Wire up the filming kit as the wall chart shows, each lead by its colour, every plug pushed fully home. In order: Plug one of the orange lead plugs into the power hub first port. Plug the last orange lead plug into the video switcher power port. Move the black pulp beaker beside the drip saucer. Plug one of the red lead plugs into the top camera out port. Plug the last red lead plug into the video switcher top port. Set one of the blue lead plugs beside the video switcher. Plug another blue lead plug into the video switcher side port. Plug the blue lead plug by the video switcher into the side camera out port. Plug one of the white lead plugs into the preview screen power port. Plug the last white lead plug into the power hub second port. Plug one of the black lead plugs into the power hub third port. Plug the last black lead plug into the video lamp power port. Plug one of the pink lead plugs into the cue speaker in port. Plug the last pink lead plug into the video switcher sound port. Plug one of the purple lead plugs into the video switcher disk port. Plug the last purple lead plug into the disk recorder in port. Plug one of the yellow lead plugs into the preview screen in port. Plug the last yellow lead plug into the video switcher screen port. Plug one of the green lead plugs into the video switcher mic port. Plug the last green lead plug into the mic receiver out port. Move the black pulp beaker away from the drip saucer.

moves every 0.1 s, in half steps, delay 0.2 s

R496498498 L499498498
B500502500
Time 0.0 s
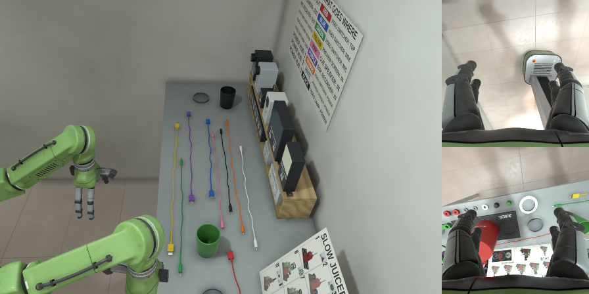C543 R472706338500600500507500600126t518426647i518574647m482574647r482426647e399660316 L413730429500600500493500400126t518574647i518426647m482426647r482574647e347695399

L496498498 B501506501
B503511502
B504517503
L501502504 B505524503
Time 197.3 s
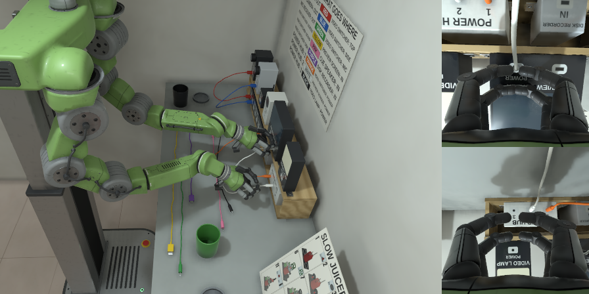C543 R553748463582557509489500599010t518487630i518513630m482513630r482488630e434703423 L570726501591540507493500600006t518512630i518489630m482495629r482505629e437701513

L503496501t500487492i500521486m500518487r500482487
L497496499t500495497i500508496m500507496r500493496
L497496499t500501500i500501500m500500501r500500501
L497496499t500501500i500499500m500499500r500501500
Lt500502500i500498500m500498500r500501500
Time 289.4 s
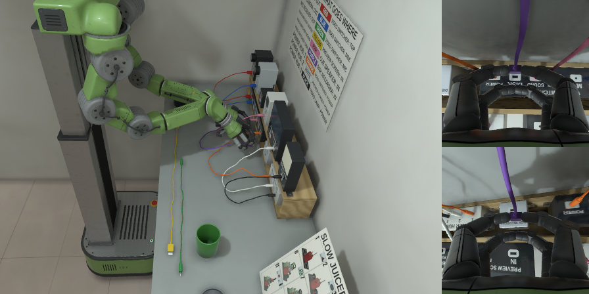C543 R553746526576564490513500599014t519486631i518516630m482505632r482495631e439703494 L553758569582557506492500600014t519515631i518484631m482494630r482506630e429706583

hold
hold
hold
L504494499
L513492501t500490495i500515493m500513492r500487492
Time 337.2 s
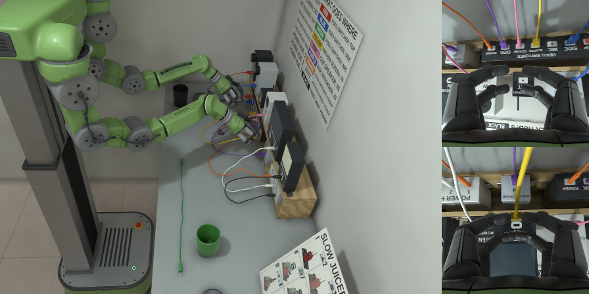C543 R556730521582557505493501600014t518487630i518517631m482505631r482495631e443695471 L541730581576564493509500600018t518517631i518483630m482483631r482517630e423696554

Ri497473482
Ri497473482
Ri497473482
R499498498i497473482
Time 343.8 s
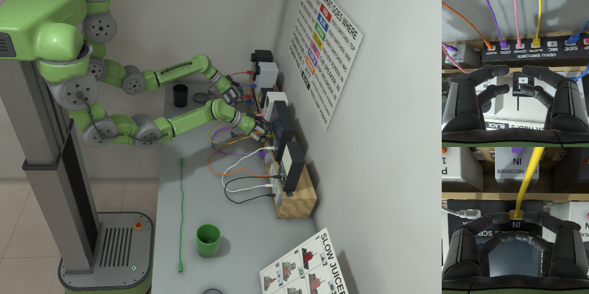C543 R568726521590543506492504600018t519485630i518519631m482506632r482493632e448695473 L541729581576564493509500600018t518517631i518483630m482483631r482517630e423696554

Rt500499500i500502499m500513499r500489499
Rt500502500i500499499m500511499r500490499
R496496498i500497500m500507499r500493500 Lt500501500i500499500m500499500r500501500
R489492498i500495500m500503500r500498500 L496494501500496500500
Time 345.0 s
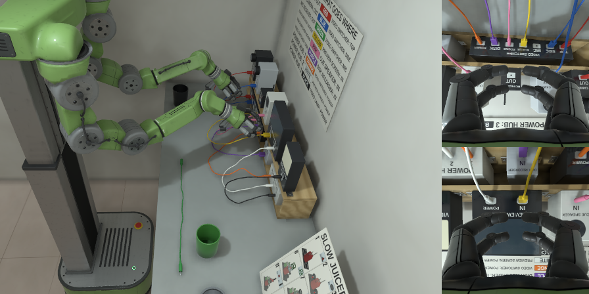C543 R554715515587549506492502600019t519482630i518518630m482519631r482482630e437697467 L537723586572568511485500599020t518518631i518482630m482482631r482518630e421694552

R493492476501502509500 L481468518498464508500
R497496488499500506500 L479466519497464507500
R497498495 L478466517497466507500
L481472515497470507500
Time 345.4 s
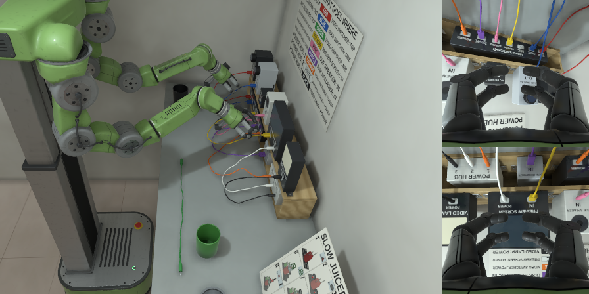C543 R550712508582556506492500600020t519482630i518518630m482519631r482482630e435695463 L533717591563573528460500591020t518518631i518482630m482482631r482518630e422691551

L485478510496476505500
L490484507498484504500
L493492505499492503500
L496496501
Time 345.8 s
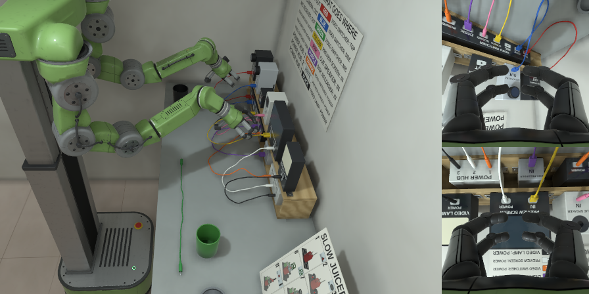C543 R549712507582557506492501600020t519482630i518518630m482519631r482482630e435695463 L529711594553576539441500580020t518518631i518482630m482482631r482518630e425687551

L496496501500498500500
hold
hold
B500499500
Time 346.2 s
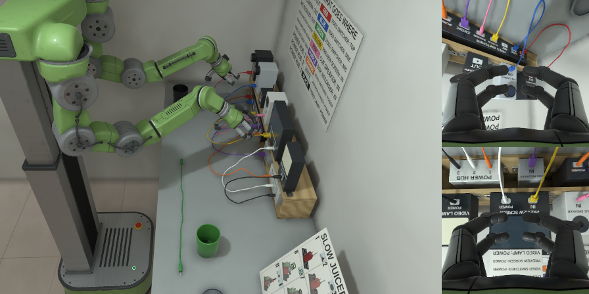C543 R550712507582557506492501600020t519482630i518518630m482519631r482482630e435695463 L528710595550576540437500578020t518518631i518482630m482482631r482518630e426686551

B495494500
B486484499
B477473499
B469464499
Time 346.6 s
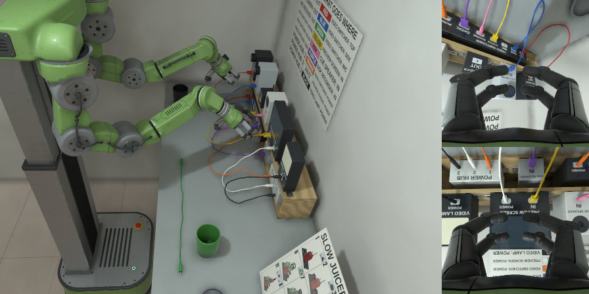C543 R549712507582557506492501600020t519482630i518518630m482519631r482482630e435695462 L528710595550577540437500578020t518518631i518482630m482482631r482518630e425686550

L489488483 B463458499
B460454498
B461455498
B465459499
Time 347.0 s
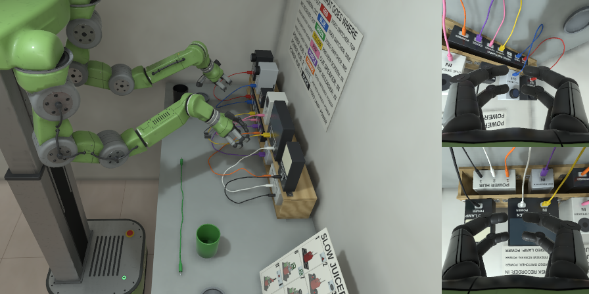C543 R538712491582557506492501600020t519482630i518518630m482519631r482482630e423695446 L517710579550576540438500578020t518518631i518482630m482482631r482518630e414686535

B470465499
B478474499
B487485499
hold
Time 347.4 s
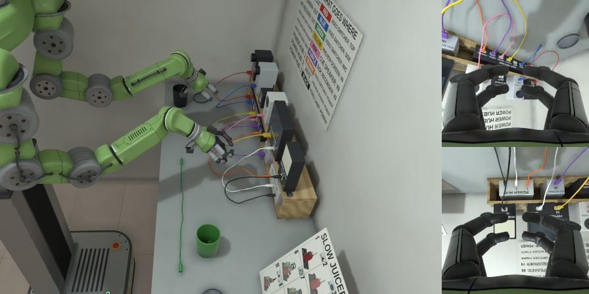C543 R524711470582557506493500600020t519482630i518518630m482518631r482482630e410695428 L503709559551576540438500578020t518518631i518482630m482482631r482518630e401686516

hold
hold
hold
hold
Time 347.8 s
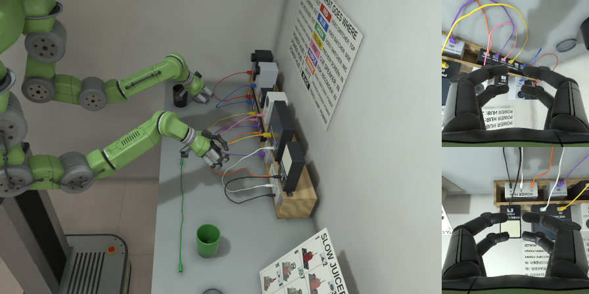C543 R521712467582557506493500600020t519482630i518518630m482518631r482482630e407695424 L501710555551576540438500578020t518518631i518482630m482482631r482518630e398686512

hold
hold
hold
hold
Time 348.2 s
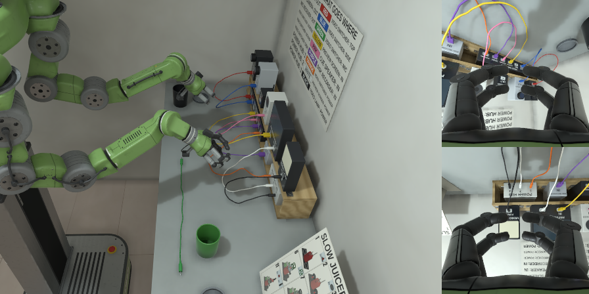C543 R521712467582557505493501600020t519482630i518518630m482518631r482482630e406695424 L501710556551576540438500578020t518518631i518482630m482482631r482518630e398686512

hold
R505498489501498502500 L495504493500496500500
R511494473499494503500 L490508482498492501500
R523490448499488506500 L486516466498484504500
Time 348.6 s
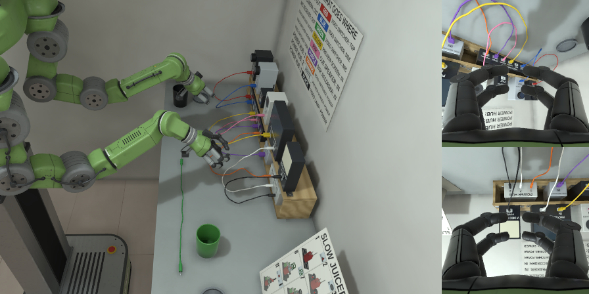C543 R522712467582557506493501600020t519482630i518518630m482519631r482482630e407695424 L501710555550577540438500578020t518518631i518482630m482482631r482518630e398686512

R533488431498482508500 L482526452496476505500
R536488429501482509500 L478536443495470506500
R532490440500484507500 L477540438493468507500
R522494458499490506500 L476540436492466506500
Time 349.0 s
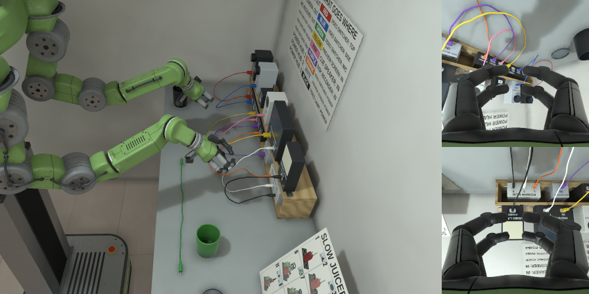C543 R526711458579561512485501599020t519482630i518518630m482518631r482482630e409694420 L499714550544578544430500571020t518518631i518482630m482482631r482518630e398686510

R512494475499494503500 L474540438492466506500
R502496489 L472542437492466506500
L472540437491466504500
R497498499500500500500 L472540437491464504500
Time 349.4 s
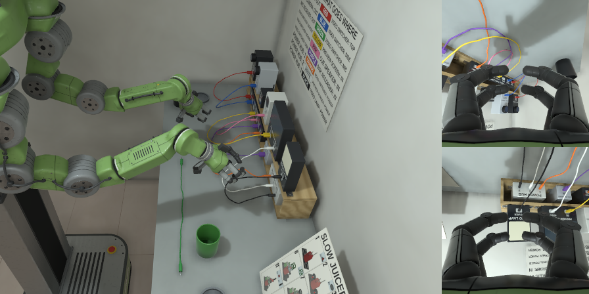C543 R532709449575564518476500597020t519482630i518518630m482518631r482482630e414692417 L494723536529582549414500552020t518518631i518482630m482482631r482518630e399686506

L474540438491466504500
L473542436489466502500
L473542436489466502500
L474540438491466501500
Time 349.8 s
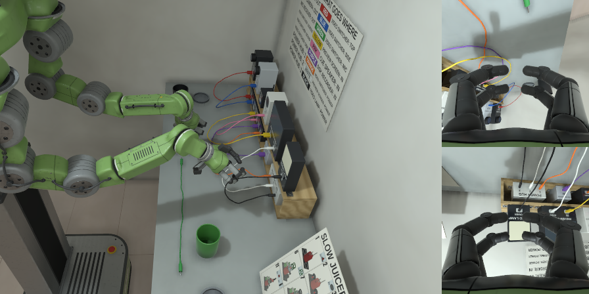C543 R532709449575564518476500597020t519482630i518518630m482518631r482482630e414692417 L487732523515586549404500529020t518518631i518482630m482482631r482518630e402685502

L475538442491468501500
L476532451491474501500
L481522462493480500500
L486516473494486499500
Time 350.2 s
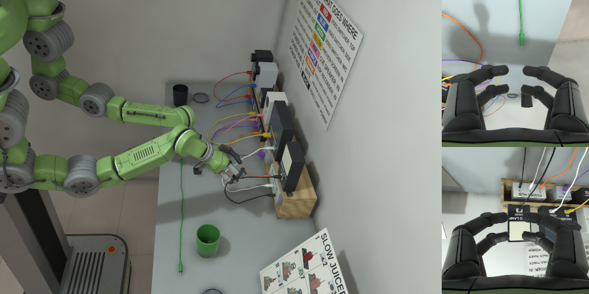C543 R532709449575564518476500597020t519482630i518518630m482518631r482482630e414692417 L481742509501589545400500502020t518518631i518482630m482482631r482518630e406683498

L493508483497490499500
L495504493
hold
hold
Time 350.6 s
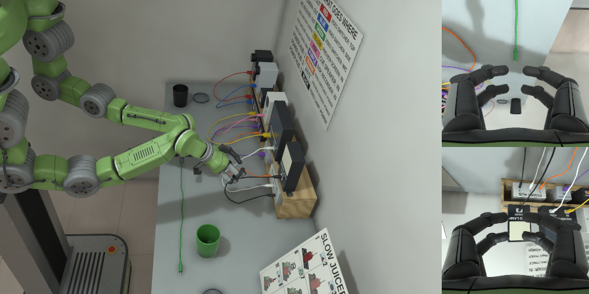C543 R532709449575564518476500597020t519482630i518518630m482518631r482482630e414692417 L479745503497590543400500493020t518518631i518482630m482482631r482518630e407682497

hold
hold
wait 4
R497500502 L498504504503500501500
L497508507507500500500
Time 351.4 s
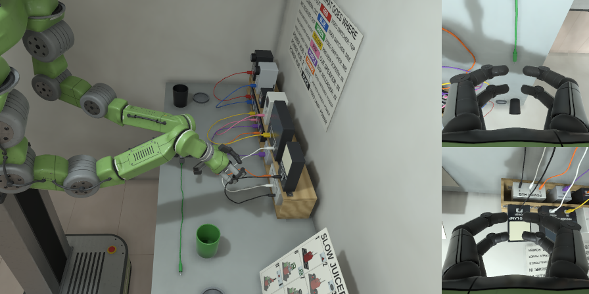C543 R532709449575564518476500597020t519482630i518518630m482518631r482482630e414692417 L479745503497590543400500492020t518518631i518482630m482482631r482518630e407682497

L496516512517502500500
L498522518526502502500
R499498498 L497532521533502502500
L497538521534502501500
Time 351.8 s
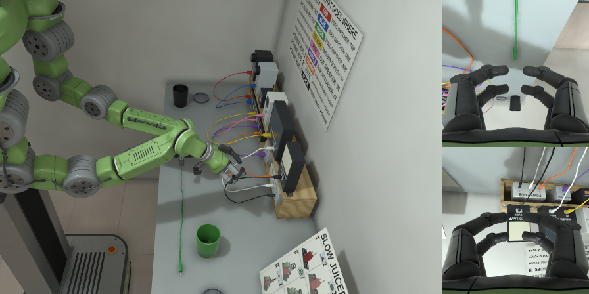C543 R532710449575564518476500597020t519482630i518518630m482518631r482482630e414692417 L479748506496586550400500493020t518518631i518482630m482482631r482518630e407683496

L497544521534502501500
L498544518534502501500
L497544514527502501500
L497542509520502501500t500496500i500502500m500503500r500498500
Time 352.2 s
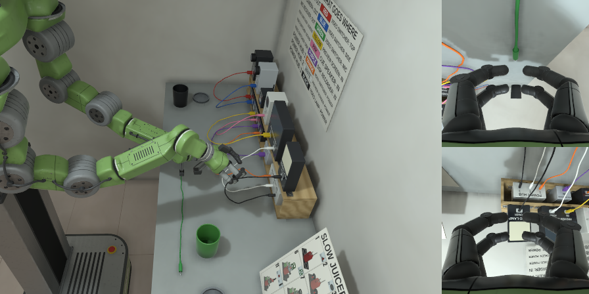C543 R532710449575564518476500597020t519482630i518518630m482518631r482482630e414692417 L479756511495571570400499494020t518518631i518482630m482482631r482518630e412687492

Re503498501 L496532505513502498500t500494500i500505500m500505500r500495500e517518489
Re503496501 L497518502506500498500m500505500e508514494
L498508501t500496500i500505500m500505500r500495500
Lt500497500i500505500m500505500r500495500
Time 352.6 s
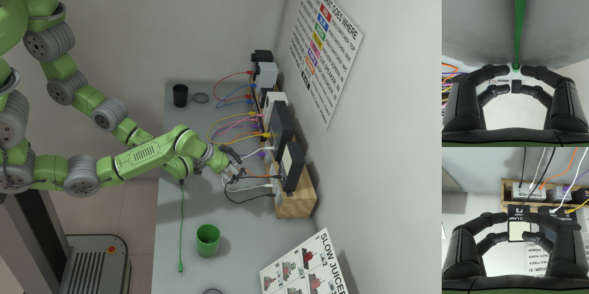C543 R532710449575564518476500597020t519482630i518518630m482518631r482482630e414692417 L479764513495561579400500494013t518514631i518485630m482485631r482515630e417690489

Lt500502500i500500501m500505500r500495500
Li500499500m500505500r500495500
Lm500505499r500495500
Lt500499500i500501500m500501500r500499500
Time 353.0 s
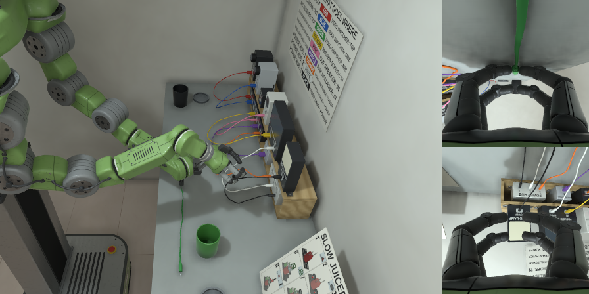C543 R532709449575564518476500597020t519482630i518518630m482518631r482482630e414691417 L479764513495561579400500494010t518514631i518487631m482492631r482509630e418691488

L496500501t500492496i500511495m500509494r500491494
Lt500486492i500520488m500518487r500483487
Lt500483488i500525482m500523481r500478482
L498498501m500522483
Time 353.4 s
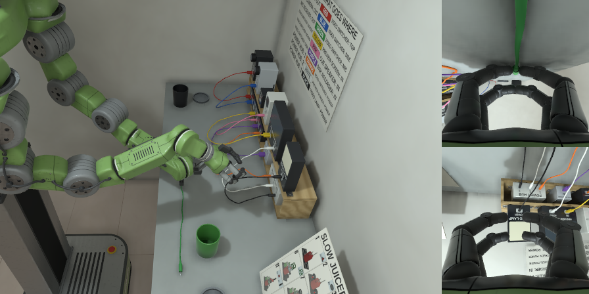C543 R532710449575564518476500597020t519482630i518518630m482518631r482482630e414691417 L479764513495561579400500494006t518512630i518489630m482494630r482506629e417691488

R494500499498504501500 L498488501t501483489i500525482r500478484
R489504498499510503500 L499476506497500499500t501485490i500523484m500520485r500480486
R481512496499518506500 L496464527489500498500t501488493i500518489m500515490r500485491
R476518493499526506500 L493460553482500498500t500492495i500513493m500510494r500490495
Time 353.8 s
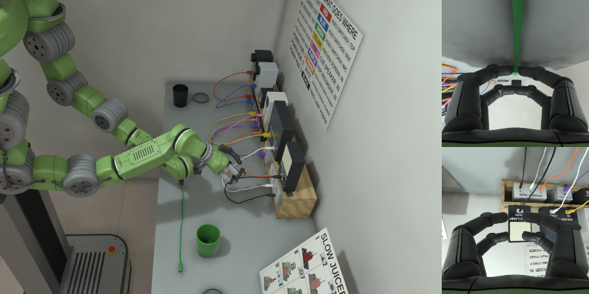C543 R531710448574565516479500598020t519482630i518518630m482518631r482482630e413691417 L479762513495562579400500494006t519511630i518489630m482495629r482505629e416691489

R469520490498532508500 L490468582477500499500i500514492m500511493r500489494
R466522489500536510500 L491482596474500498500t499490494i500517490m500514491r500487492
R468522488500538510500 L490496599474500498500i500516491m500513492
R469524487500538510500 L494502594477500499500t500492495i500513493m500510494r500490494
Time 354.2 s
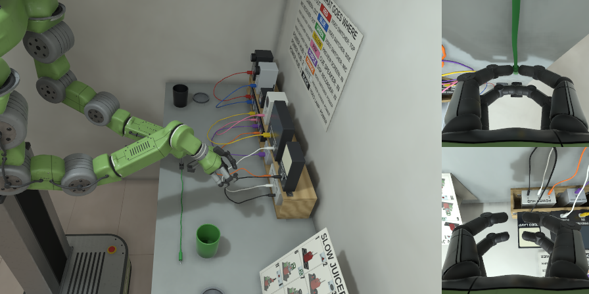C543 R526714446573569502498500600020t519482630i518518630m482518631r482482630e411692418 L478757525496572569400500494006t519511631i518489630m482495629r482505629e408691497

R469524487501536509500 L494506579483500500500
R468524485501536509500 L495506559484500499500i500514491m500512492r500489493
R467524484501538509500 L495504539490500500500i500513492m500511493r500490494
R467522487503538508500 L494502523494500499500
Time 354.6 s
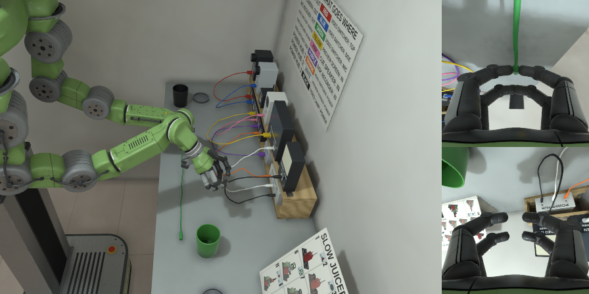C543 R519720443566573484525500597020t519482630i518518630m482518631r482482630e410691421 L477758544497582556400500494006t519511631i518489631m482495630r482505629e403692506

R465524485503536508500 L495500511
R465526485504536509500
R465524485506536508500
R467524487506536508500
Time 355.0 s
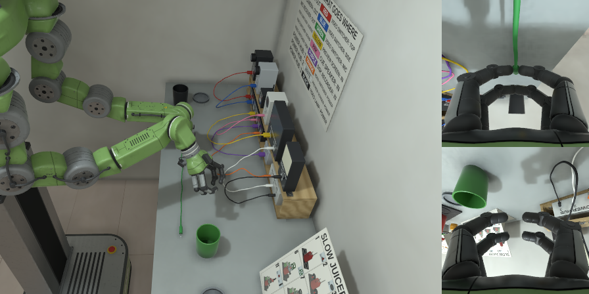C543 R512725440555577468550500587020t519482630i518518630m482518631r482482630e410690423 L476758548497585553400500494006t519511631i518489631m482495630r482505629e402692508

R464524486506538508500
R464524486506538508500
R464524486507536507500
R465524488509536506500
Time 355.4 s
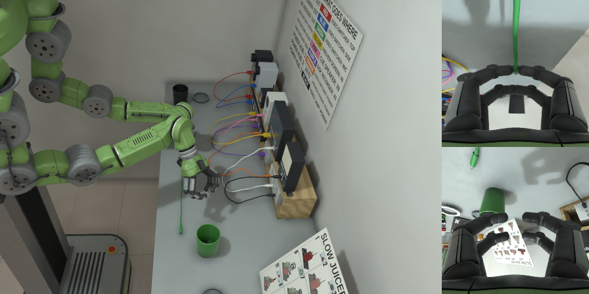C543 R505731436540582459571500570020t519482630i518518630m482518631r482482630e412689425 L476758548497585553400500494006t519511631i518489631m482495630r482505629e402692508

R464524486508536504500
R464524486508538504500
R461524485509538506500
R462522487509536506500
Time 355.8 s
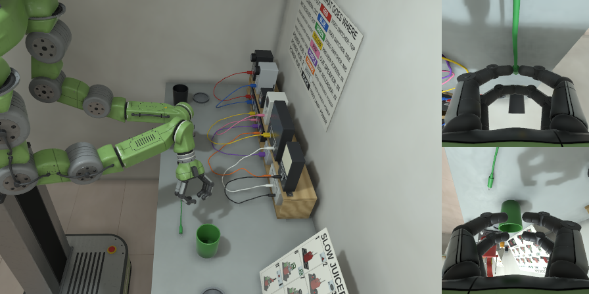C543 R497736434526585454587500549020t519482630i518518630m482518631r482482630e413687425 L476758548497585553400500494006t519511631i518489631m482495630r482505629e402692508

R463524489508536504500
R465524488508534502500
R469518490508530502500
R474514491507524503500
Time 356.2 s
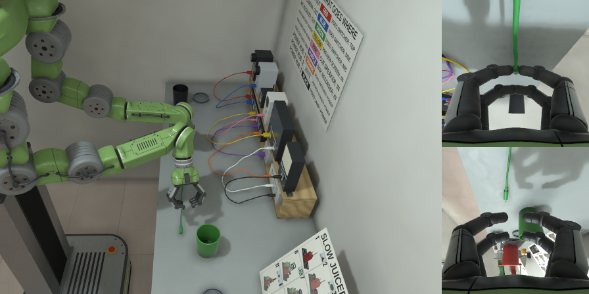C543 R489742431511589455597500524020t519482630i518518630m482518631r482482630e413686424 L476758548497585553400500494006t519511631i518489631m482495630r482505629e402692508

R484510494504516502500
R491506497503510501500
R493502497
hold
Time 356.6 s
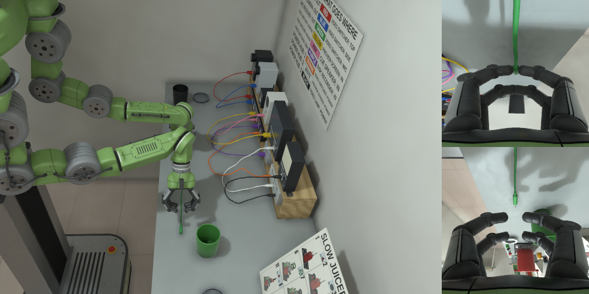C543 R485745430503590457600500509020t519482630i518518630m482518631r482482630e413685423 L476758548497585553400500494006t519511631i518489631m482495630r482505629e402692508

hold
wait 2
R499504498496500501500
R499508496490500500500
R499516491482500498500
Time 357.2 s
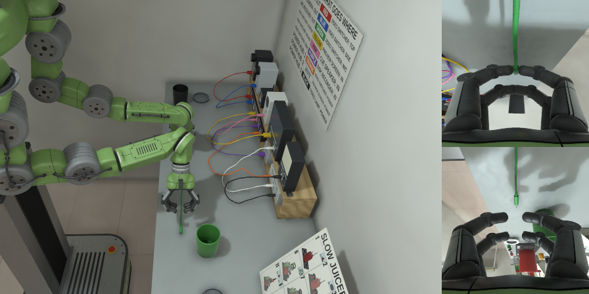C543 R484745430503591458600500508020t519482630i518518630m482518631r482482630e413685423 L476758548497585553400500494006t519511631i518489631m482495630r482505629e402692508

R501524487476500497500
R500534486469500497500
R500540483465500495500
R500544486465500495500 Li501513492m500510494
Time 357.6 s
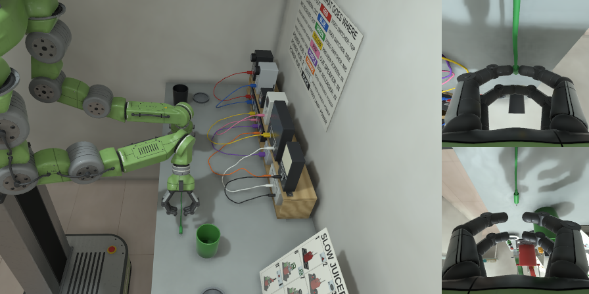C543 R484748428503585447600501507020t519482630i518518630m482518631r482482630e414686425 L476758548497585553400500494006t519511631i518489631m482495630r482505629e402692508

R501546487466500496500 Li501513492
R500546490472498498500 Li501513492
R500542493481498496500t500503500i500497500m500497500r500502500 Li501513492
R497530495489498498500t500505500i500495500m500495500r500505500 Li501513492
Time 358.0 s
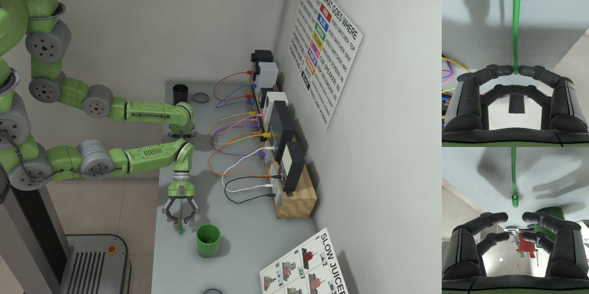C543 R485758424504566425600501506020t519482630i518518630m482518631r482482630e422690433 L476758548497585553400500494006t519511631i518489631m482495630r482505629e402692508

R496518498m500495500 Li501513492
R497508499t500503500i500495500m500495500r500505500 Li501513492
R498502497500500500500t500503500i500495500m500495500r500505500 Li502513492
R499500498i500495500m500495500r500505500 Lt500493496i502513492
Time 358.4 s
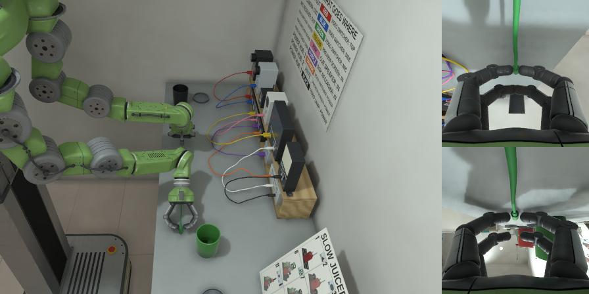C543 R485764423506560420600500507012t519486630i518514630m482514631r482485630e424690436 L476759548497585553400500494006t519511631i518489631m482495630r482505629e402692508

Rt500498500i500501500m500495500r500505500 Li502513492
Rm500495500r500505500 Li502513492
Ri500501499m500495500r500505500 Li502513492
Rt500503499i500494498m500496498r500504498 Li502513492
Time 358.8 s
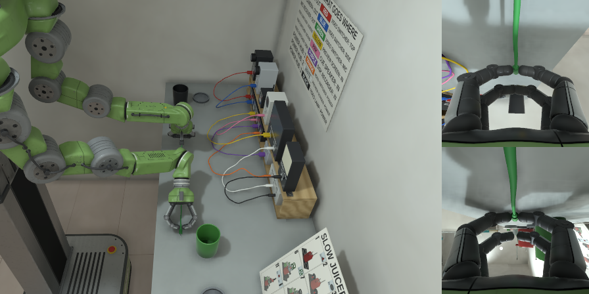C543 R485764423506560420600500507009t519487631i518512631m482509631r482491630e424690436 L476758548497585553400500494006t519511631i518489631m482495630r482505629e402692508

R496500498t500510495i500484491m500487490r500513491 Li502513492
Rt500516491i500477485m500479483r500520484 Li502513492
Rt500517490i500476483m500478482r500522482 Li502513492
Rm500478483 Li502513492
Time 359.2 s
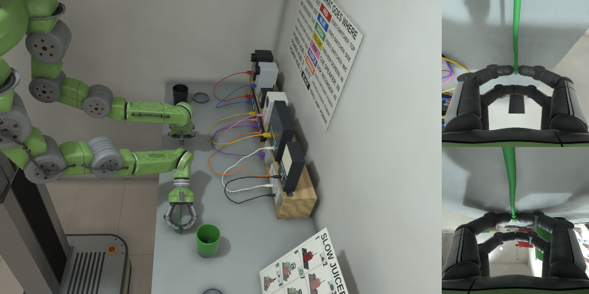C543 R485764423505560420600500507007t519487629i518510630m482506630r482494630e424690436 L476758548497585553400500494006t519511631i518489631m482495630r482505629e402692508

Rt499517489i500475482 Li502513492
R499500498 Li502513492
Li502513492
Li502513492
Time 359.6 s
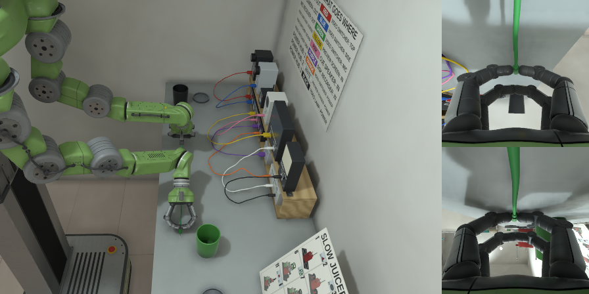C543 R485764423506560420600500507006t519488630i518510630m482505629r482495629e424690436 L476758548497585553400500494006t519511631i518489631m482495630r482505629e402692508

Li502513492
Li502513492
Li502513492
Rt501512493i500481488m500484489r500516490 Li502513492
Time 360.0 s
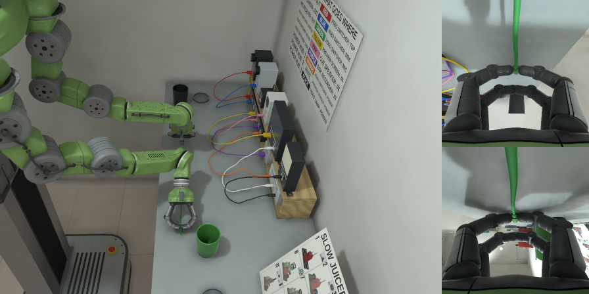C543 R485764423506560420600500507006t518489630i518511631m482505629r482495629e424690436 L476758548497585553400500494006t519511631i518489631m482495630r482505629e402692508

Rt500505497i500492496m500493496r500507496 Li502513492
Rt500499500i500500501m500499500r500501500 Li502513492
Rt500499500i500501500m500501500r500499500 Li502513492
Rt500498500i500502500m500501500r500498500 Li502513492
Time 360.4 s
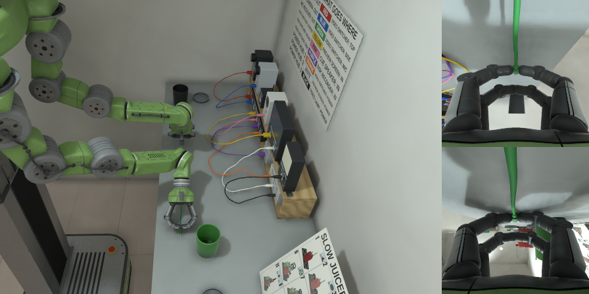C543 R485764423506560420600500507006t518488630i518511631m482505629r482494629e424690436 L476758548497585553400500494006t519511631i518489631m482495630r482505629e402692508

Rt500498499i500503500m500502499r500498499 Li502513492
R499498498t500496499i500505500m500505499r500495499 Li502513492
Rt500496500i500506500m500508500r500493500 Li502513492
Rt500499501m500507501r500494501 Li502513492
